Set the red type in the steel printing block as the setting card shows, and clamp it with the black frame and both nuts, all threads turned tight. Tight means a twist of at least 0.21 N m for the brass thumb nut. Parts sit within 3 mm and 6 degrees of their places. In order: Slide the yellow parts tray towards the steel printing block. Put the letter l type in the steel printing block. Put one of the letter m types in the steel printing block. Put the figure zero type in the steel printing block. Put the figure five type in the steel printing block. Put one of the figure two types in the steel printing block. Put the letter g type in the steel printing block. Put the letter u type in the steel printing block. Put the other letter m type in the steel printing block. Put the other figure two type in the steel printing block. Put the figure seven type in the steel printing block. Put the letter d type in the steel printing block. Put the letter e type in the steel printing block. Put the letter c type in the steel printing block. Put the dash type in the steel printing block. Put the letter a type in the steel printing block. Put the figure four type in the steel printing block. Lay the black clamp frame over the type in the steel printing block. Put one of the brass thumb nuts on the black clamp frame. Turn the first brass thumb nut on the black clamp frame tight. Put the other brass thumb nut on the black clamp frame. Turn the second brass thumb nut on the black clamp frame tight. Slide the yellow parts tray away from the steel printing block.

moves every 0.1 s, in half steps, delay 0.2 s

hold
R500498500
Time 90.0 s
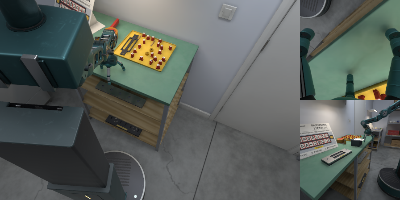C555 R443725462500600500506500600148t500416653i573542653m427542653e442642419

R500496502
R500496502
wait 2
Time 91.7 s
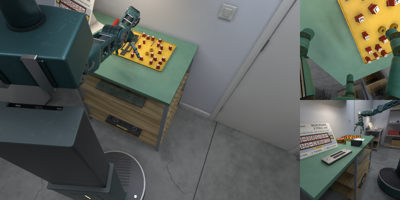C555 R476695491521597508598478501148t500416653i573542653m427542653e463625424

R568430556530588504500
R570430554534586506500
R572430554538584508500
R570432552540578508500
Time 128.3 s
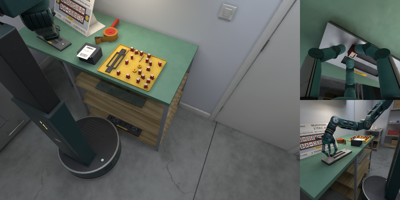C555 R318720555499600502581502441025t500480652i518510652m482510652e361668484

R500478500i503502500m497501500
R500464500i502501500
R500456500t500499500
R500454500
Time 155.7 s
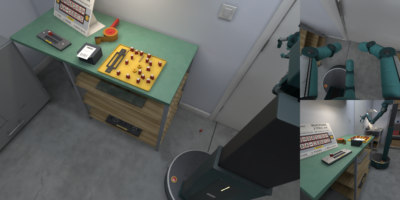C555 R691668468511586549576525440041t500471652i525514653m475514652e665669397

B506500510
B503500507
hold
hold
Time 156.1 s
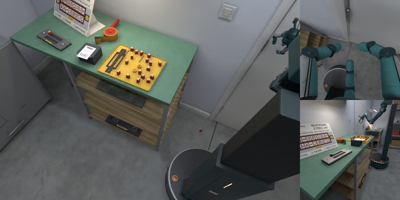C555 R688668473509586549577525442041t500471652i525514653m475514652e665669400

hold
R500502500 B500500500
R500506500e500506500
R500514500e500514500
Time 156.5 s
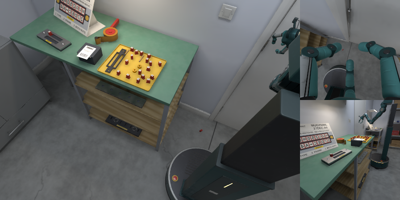C555 R688668473509586549577525442041t500471652i525514653m475514652e664669400

R500522500e500522500
R500528500e501528502
R500532500e501534502
R500538500e500538500
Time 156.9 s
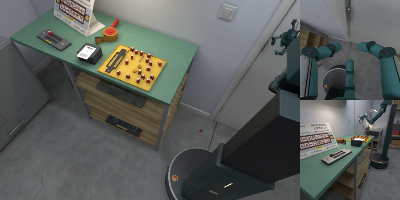C555 R688673473509586549577525442041t500471652i525514653m475514652e664674400

R500546500e497542499
R500552500e496546495
R500546500e497542499
R500538500e500540500
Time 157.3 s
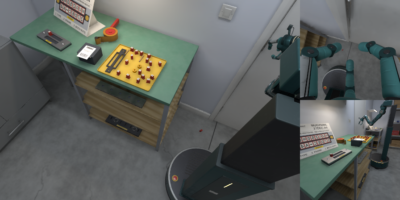C555 R688683473509586549577525442041t500471652i525514653m475514652e664683400

R500540500e500540500
R500538500e500540500
R500538500e501540502
R500540500e501540502
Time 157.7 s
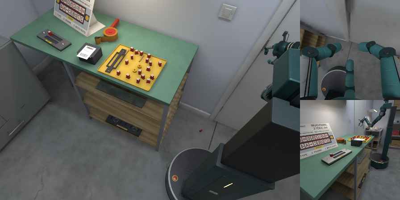C555 R688692473509586549577525442041t500471652i525514653m475514652e664692400

R500542500e500542500
R500544500e500542500
R500542500e500542500
R500542500e500542500
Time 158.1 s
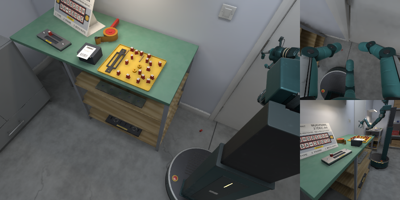C555 R688700473509586549577525442041t500471652i525514653m475514652e664701400

R500540500e500540500
R500538500e500538500
R498536501e500538500
R498538501e500540500
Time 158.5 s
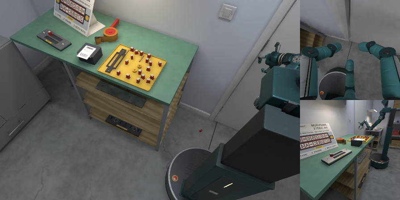C555 R688709473509586549577525442041t500471652i525514653m475514652e664710400

R500538500e501540502
R500542500e500542500
R500544500e499542498
R500542500e500540500
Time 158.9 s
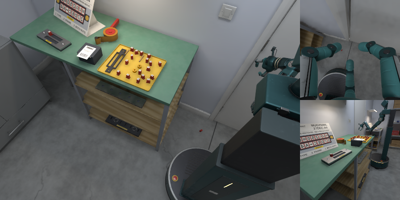C555 R688717473509586549577525442041t500471652i525514653m475514652e664719400

R500538500e501540502
R500538500e501540502
R500542500e500542500
R500542500e500542500
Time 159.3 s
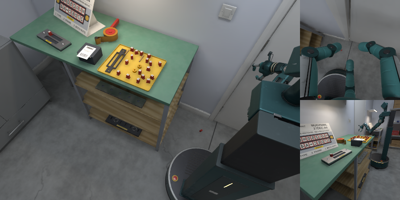C555 R688726473509586549577525442041t500471652i525514653m475514652e664728400

R500540500e500542500
R500542500e500542500
R500544500e499542498
R500540500e500540500
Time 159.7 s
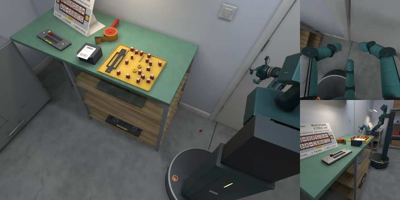C555 R688737473509586549577525442041t500471652i525514653m475514652e664737400

R500538500e501540502
R500540500e500542500
R500542500e500542500
R500542500e500542500
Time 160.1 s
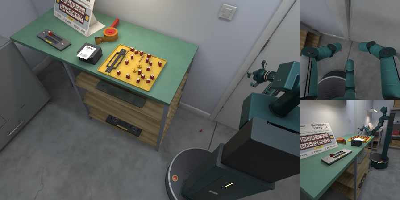C555 R688745473509586549577525442041t500471652i525514653m475514652e664746400

R500538500e501540502
R500530500e503536503
R500522500e503528503
R499516498e501520502
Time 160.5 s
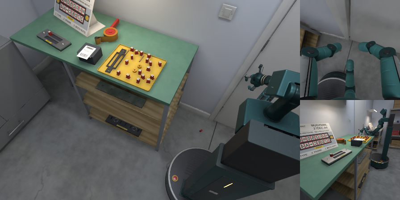C555 R688754473509586549577525442041t500471652i525514653m475514652e664755400

R499510498e500510500
hold
hold
hold
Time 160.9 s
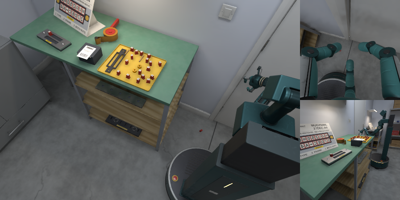C555 R688756473509586549577525442041t500471652i525514653m475514652e665758400

R500506500
R500510500e500510500
R500516500e501518502
R500522500e501524502
R500530500e500530500
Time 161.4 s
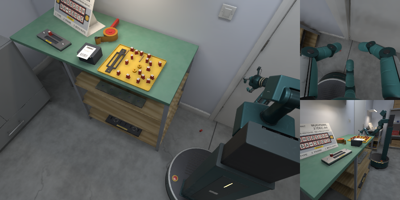C555 R688759473509586549577525442041t500471652i525514653m475514652e665760400

R500536500e500536500
R500542500e500540500
R500548500e497544499
R500552500e497546497
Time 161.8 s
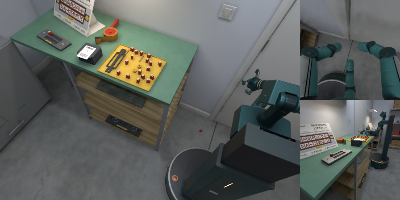C555 R688765473509586549577525442041t500471652i525514653m475514652e664768400

R500548500e497544499
R500544500e497542499
R500538500e500538500
R500538500e500538500
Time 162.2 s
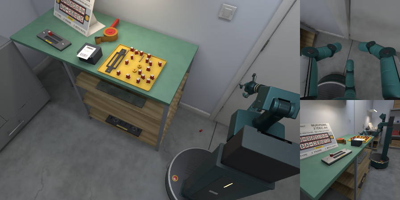C555 R688776473509586549577525442041t500471652i525514653m475514652e664777400

R500536500e501538502
R500538500e501540502
R500542500e500542500
R500540500e500542500
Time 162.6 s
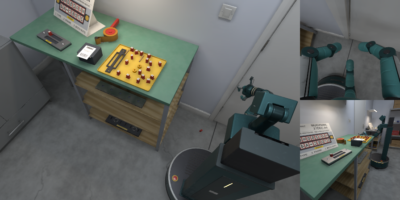C555 R688786473509586549577525442041t500471652i525514653m475514652e664786400

R500542500e500542500
R500544500e498542501
R500542500e500542500
R498538501e501540502
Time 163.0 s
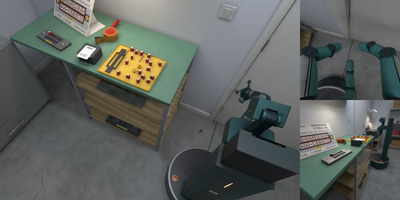C555 R688794473509586549577525442041t500471652i525514653m475514652e664795400

R498540501e500542500
R500542500e500542500
R500544500e500542500
R500542500e500540500
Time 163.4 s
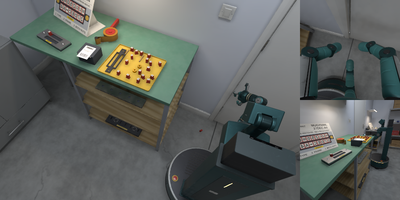C555 R688803473509586549577525442041t500471652i525514653m475514652e664805400

R500538500e500538500
R500536500e500538500
R500540500e500540500
R500540500e500540500
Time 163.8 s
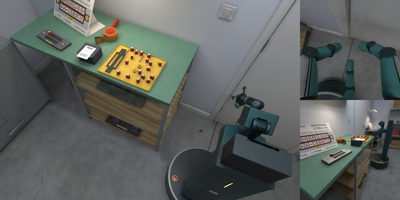C555 R688813473509586549577525442041t500471652i525514653m475514652e664813400

R500540500e500540500
R500540500e500540500
R500540500e500540500
R500540500e500540500
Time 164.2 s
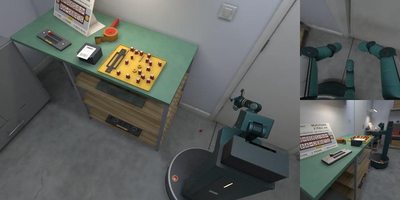C555 R688821473509586549577525442041t500471652i525514653m475514652e664822400

R500540500e500540500
R500538500e501540502
R500540500e501540502
R500540500e500540500
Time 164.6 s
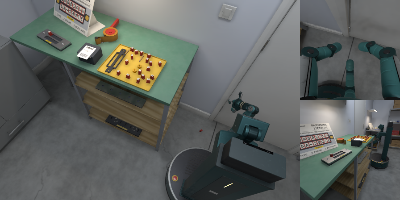C555 R688830473509586549577525442041t500471652i525514653m475514652e664831400

R500540500e500540500
R500540500e500540500
R500536500e501538502
R500530500e503536503
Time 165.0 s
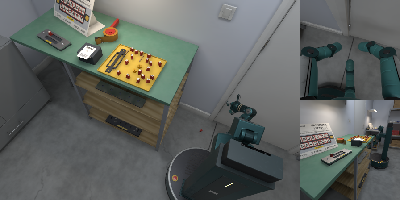C555 R688839473509586549577525442041t500471652i525514653m475514652e664840400

R500524500e503530503
R500516500e503518501
R500508500e500508500
hold
